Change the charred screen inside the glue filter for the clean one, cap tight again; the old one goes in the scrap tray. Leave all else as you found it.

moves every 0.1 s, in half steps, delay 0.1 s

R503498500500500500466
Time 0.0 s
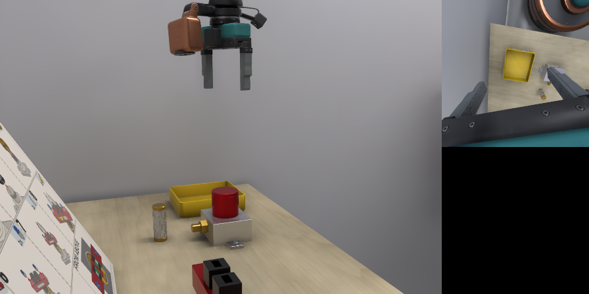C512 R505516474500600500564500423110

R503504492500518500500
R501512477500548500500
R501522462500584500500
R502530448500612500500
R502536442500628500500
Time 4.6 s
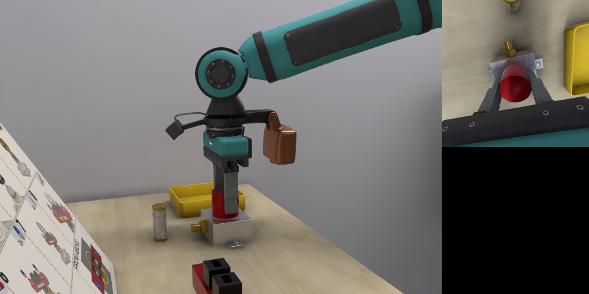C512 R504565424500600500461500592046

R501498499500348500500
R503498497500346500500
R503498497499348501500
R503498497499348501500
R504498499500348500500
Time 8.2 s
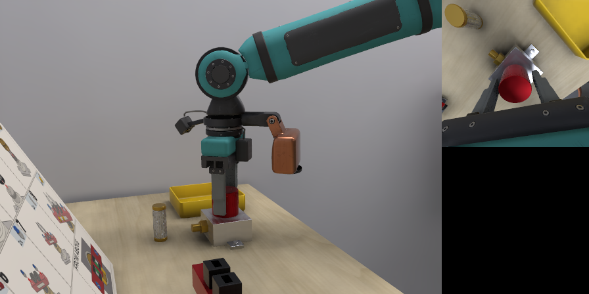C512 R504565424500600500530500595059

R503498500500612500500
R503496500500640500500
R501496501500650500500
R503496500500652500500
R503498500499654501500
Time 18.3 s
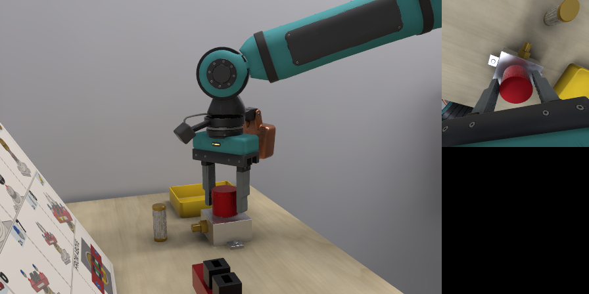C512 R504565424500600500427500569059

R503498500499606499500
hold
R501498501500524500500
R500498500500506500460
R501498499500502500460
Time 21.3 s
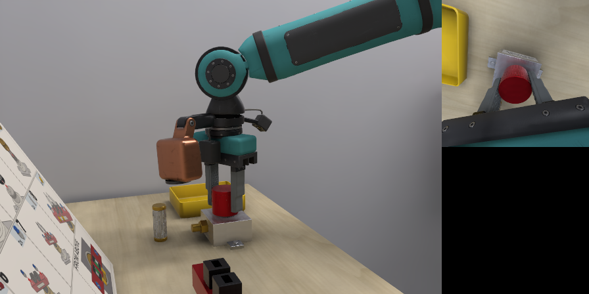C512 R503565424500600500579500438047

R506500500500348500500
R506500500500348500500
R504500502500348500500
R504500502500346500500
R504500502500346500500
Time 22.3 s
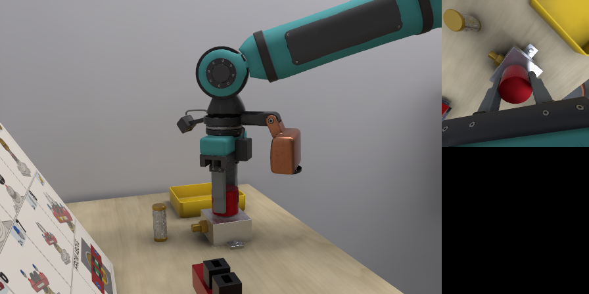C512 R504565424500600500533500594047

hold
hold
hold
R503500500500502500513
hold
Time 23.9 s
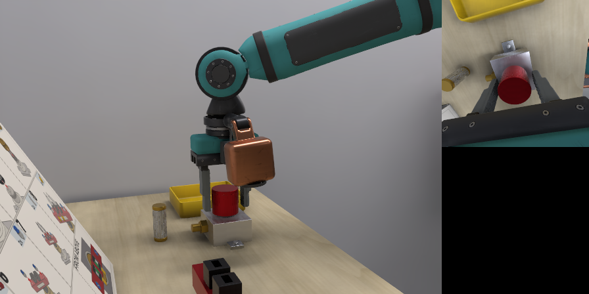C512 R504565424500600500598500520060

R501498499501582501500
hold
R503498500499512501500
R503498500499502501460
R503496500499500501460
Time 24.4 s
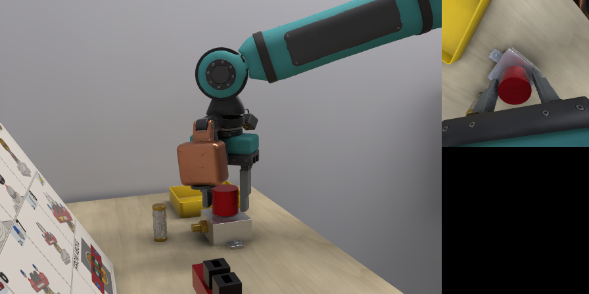C512 R504565424500600501593500464060

R503496500500500500460
R504496499500500500490
R504494499500498500490
R504488499500498500490
R504486499500474500500
R504484499500432500500
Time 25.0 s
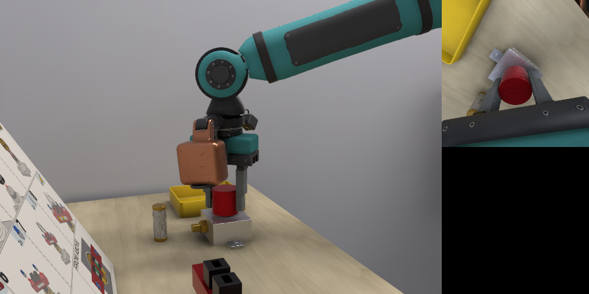C512 R503565424500600500593500464046

R504484499500390500500
R504484499500364500500
R504484499500354500500
R504486499500350500500
R504486499500350500500
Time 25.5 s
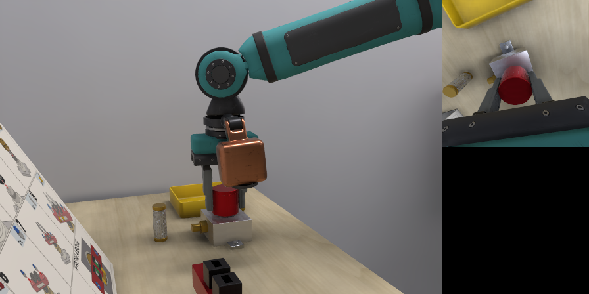C512 R503565424500600500596500528046

R504486499500348500500
R504486499500374500500
R504486499500416500500
hold
hold
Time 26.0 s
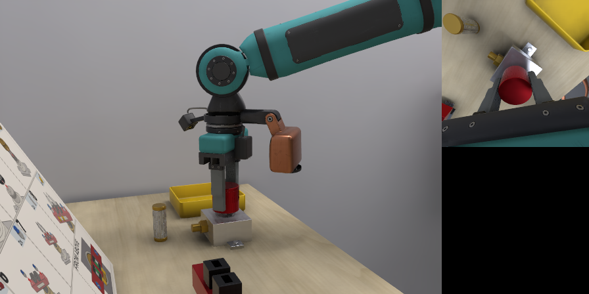C512 R504564424500600500536500593046

hold
hold
R503484500
R503472500
R503456500
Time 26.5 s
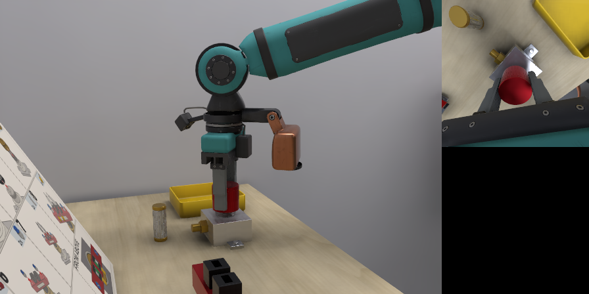C512 R504563424500600500530500595046

R504448502500506500500
R511440509500532500500
R520438520500566500500
R531454529500602500500
R538474536500626500500
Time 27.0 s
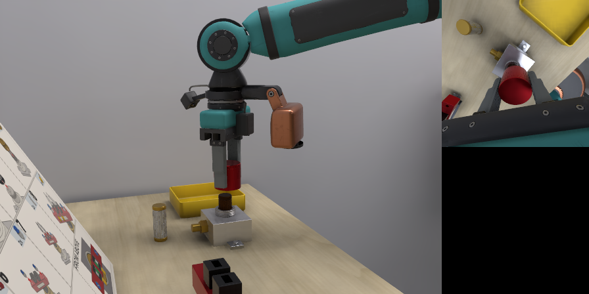C512 R505553426500600500548500588046

R539494540500638500500
R540502542500642500500
R540506542501642501500
R542508541501642501500
R540512539501642501500
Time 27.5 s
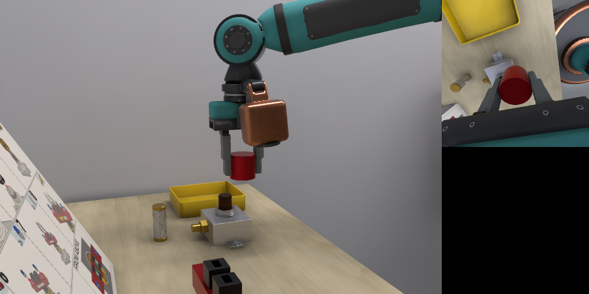C512 R512552434500600500599500513046

R539514538500642500500
R536524535500642500500
R531534532500644500500
R525552526500644500500
R519568518501642501500
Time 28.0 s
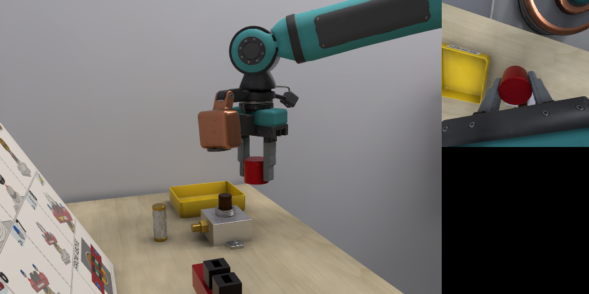C512 R519557441500600500566500425046

R512584511501636501500
R507590505503626500500
R504580502500600500500
R503562500500572500500
R503538500500542500500
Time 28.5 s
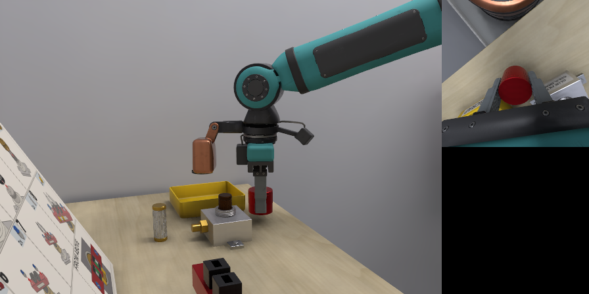C512 R521573442500600500487500401046

hold
hold
hold
hold
R503500500500500500516
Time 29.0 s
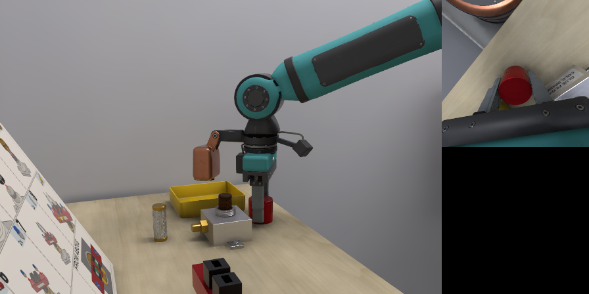C512 R521576442500600500474500403046

hold
hold
hold
R501492499
R500466500503500506500
R497434500504500513500
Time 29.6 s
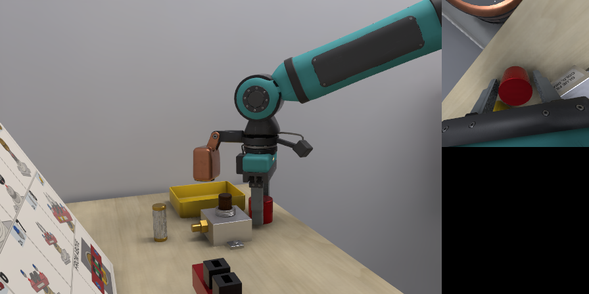C512 R521576442500600500474500403062

R492402494506498524500
R487392485508496533492
R478406469509492540500
R470432457510488544500
R465458446510484547500
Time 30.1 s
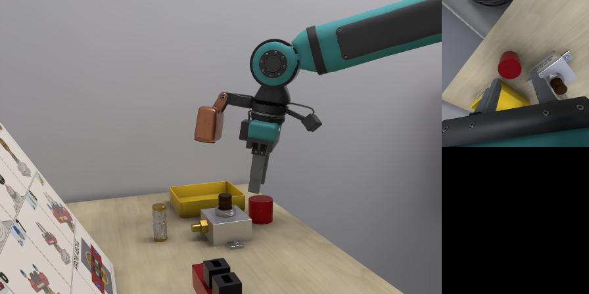C512 R518559440482598505476500403054

R461472441510484550500
R460480440508482551500
R460486440507484553500
R456504448506484548500
R456524459505488544492
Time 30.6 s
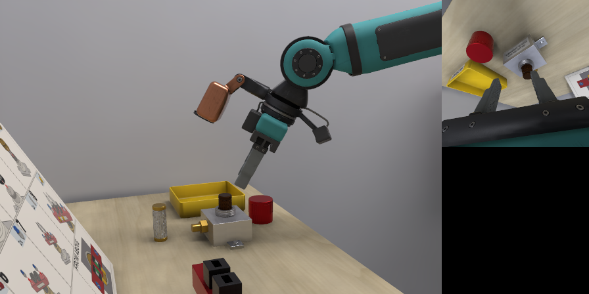C512 R510554428451587507487501401054

R456542475504492534500
R461550489502496523500
R475538499501498513500
R486522502
hold
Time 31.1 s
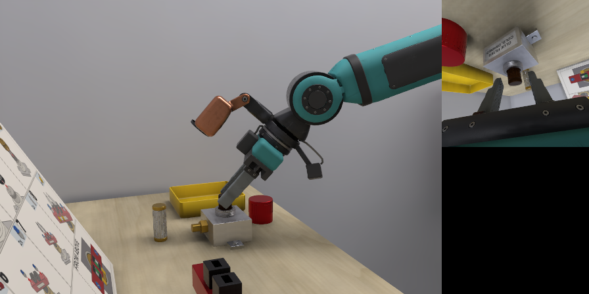C512 R502562424435576506491501400046

R500500500499500501460
R501498501499500501460
R501498501500500500464
hold
R503498500500500500500
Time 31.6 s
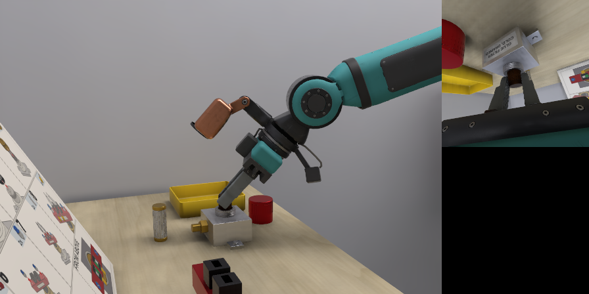C512 R502562424434575506491500400023

hold
hold
R501498501
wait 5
R501496501
hold
hold
R503476500
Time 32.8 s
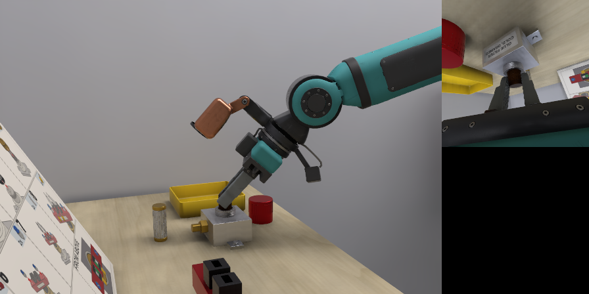C512 R502562424434575506491500400023

R503454500
R503432500
R503422506
R496422528500506500500
R488428556500510500500
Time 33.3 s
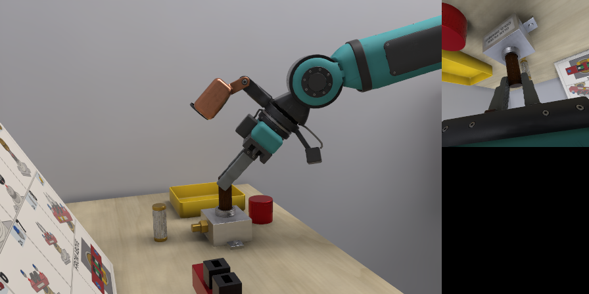C512 R502553424434575506491500400023

R478452592500518500500
R470478623501524501500
R467500640501528501500
R465510650501530501500
R466522645500530500500
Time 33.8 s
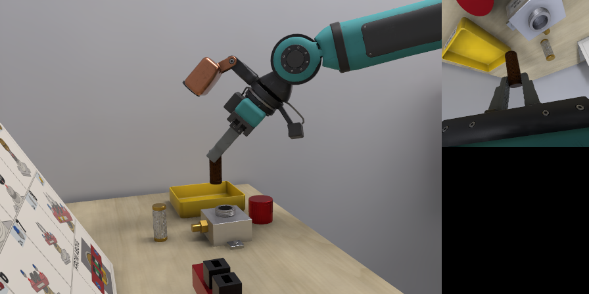C512 R497546444436575514479500402023

R470538634501528499500
R479566599503520500500
R489588560503512500500
R497590527
R502572509
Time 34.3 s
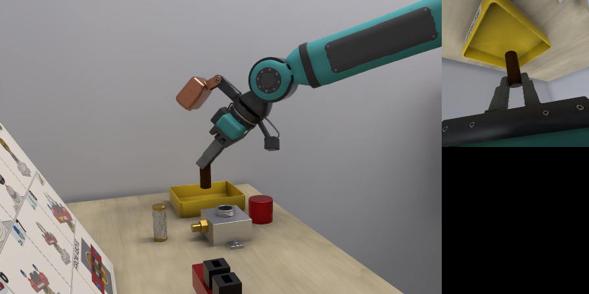C512 R492556465438575523465500406023

R503544503
hold
hold
hold
R501498499
hold
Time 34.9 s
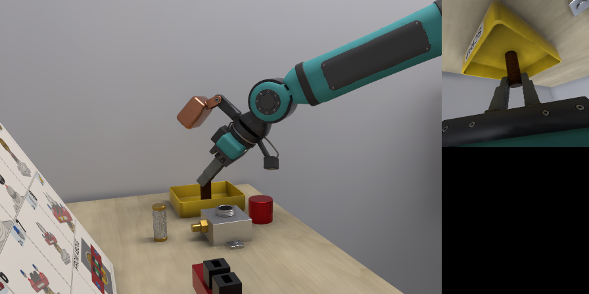C512 R492564466439575524464500407023

R501498499500500500530
hold
R503498500
hold
R509482498
R519456494
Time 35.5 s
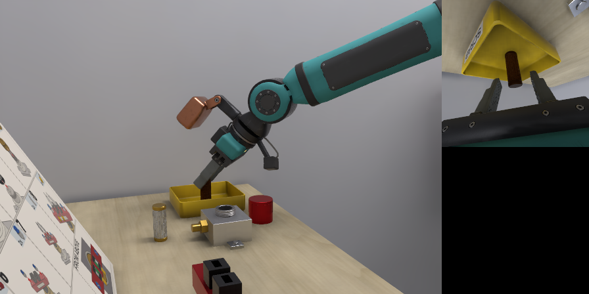C512 R492564465439575524464500407053

R523430474499496501500
R520418447499492501500
R504430411500484500500
R484454383500476500500
R468476362500470500500
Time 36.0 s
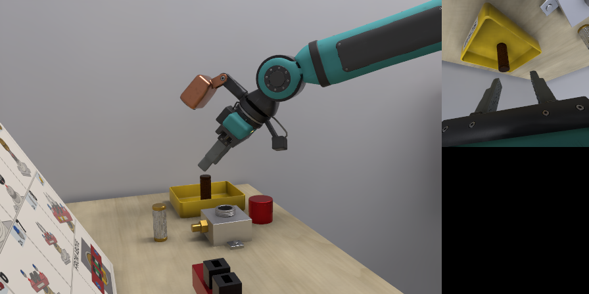C512 R494552457437575521469500405053

R459490355499468501500
R455498353499468501500
R453504357499468501500
R453520378499474501500
R457538415499480501500
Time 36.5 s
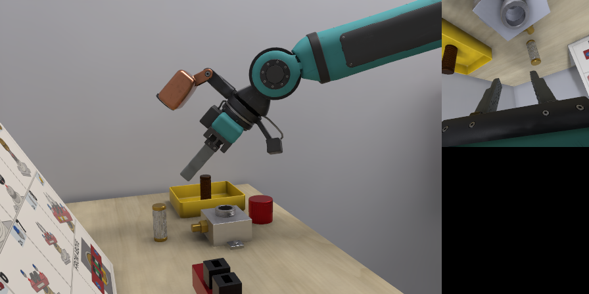C512 R486551429434575508489501401053

R466544453
R480534480
hold
R500504497
hold
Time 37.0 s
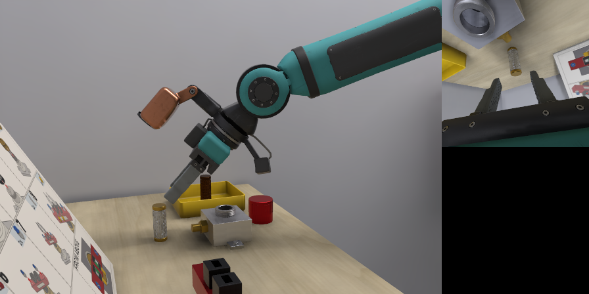C512 R480557421434575503495500400053

hold
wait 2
R486514502
R467530502500500500493
R457544503
R457544503
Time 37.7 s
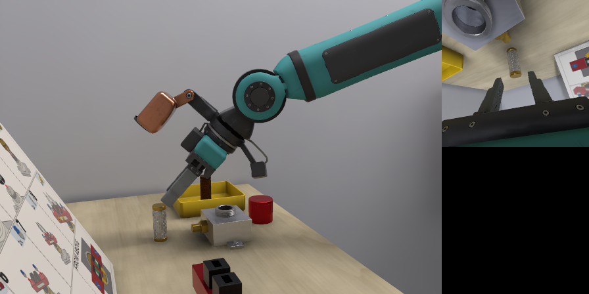C512 R478560421434575503495500400046

R473530503
R486514502
hold
R500498500501500501460
R501498499500500500460
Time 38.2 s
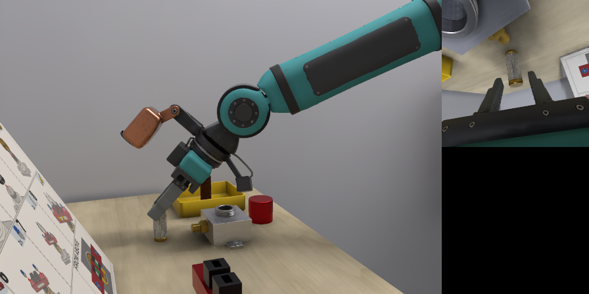C512 R473565421434575503495500400046

R501498499500500500460
hold
R503498500500500500463
hold
hold
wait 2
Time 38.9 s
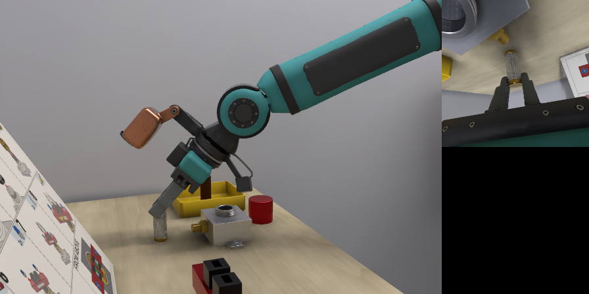C512 R473565421434575503495500400023

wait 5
R504472499
R504446499
R504416499
R510402502
R531406505
R560418508501502501500
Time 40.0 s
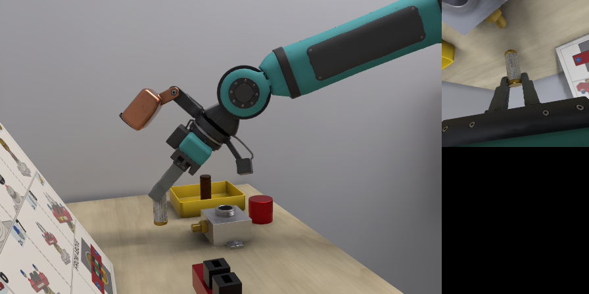C512 R473556421434575503495500400023

R593446511501504501500
R614470514501506501500
R624492516500506500500
R620506514
R596520511499504499500
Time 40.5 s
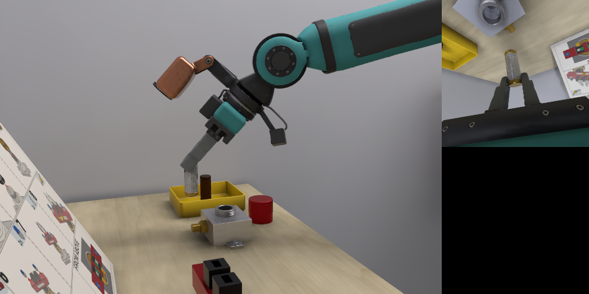C512 R489545423433574505493501400023

R566532508
R534530505
hold
hold
hold
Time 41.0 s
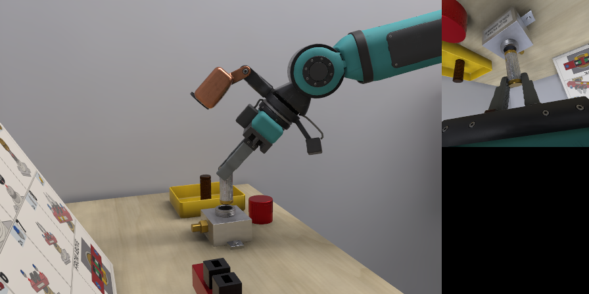C512 R502550424434575506491500400023

hold
R499502501
R497506503
R497514503
R499518501
R500526500
